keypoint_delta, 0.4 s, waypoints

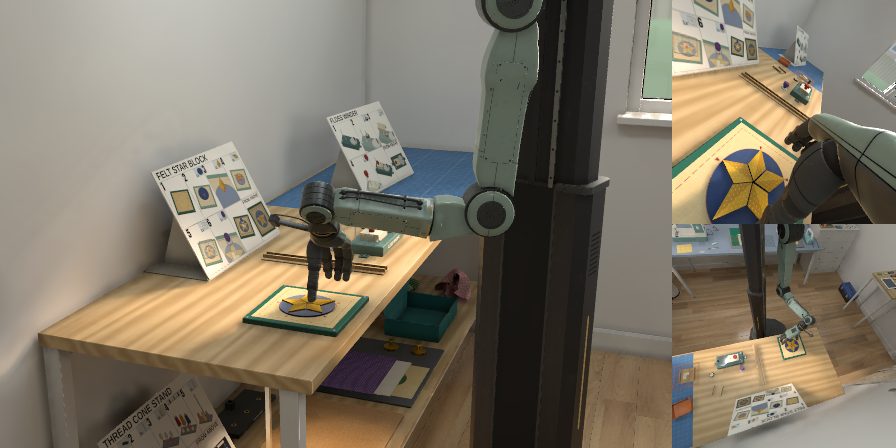R -31 681 1806, -6 100 5, 31 -2 95, 115, tips 20 -13 148, 27 126 149, 5 124 150, -16 123 146. Base. Camera 746, 0 29 96, 100 0 0

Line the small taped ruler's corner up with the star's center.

R500500500t500500500i500499500m500501500r500503499 B489500505
